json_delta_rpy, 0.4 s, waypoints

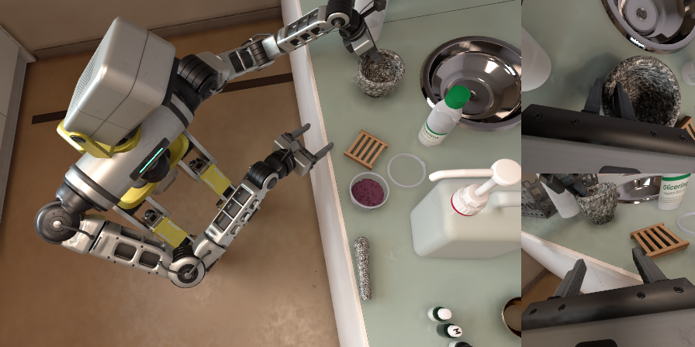R 333 340 61, 13 93 -33, 99 -14 0, 75. L 320 647 74, 47 33 -82, 72 -68 14, 19. Camera 586 -52 968, -32 22 -92, 77 62 -12

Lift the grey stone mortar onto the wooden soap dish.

{"right": {"position": {"x": 0.0, "y": 0.1, "z": 0.0}}, "left": {"position": {"x": 13.0, "y": -100.2, "z": -0.3}, "rotation": {"roll": -0.5, "pitch": -0.6, "yaw": -24.1}, "grip": 0.00}}
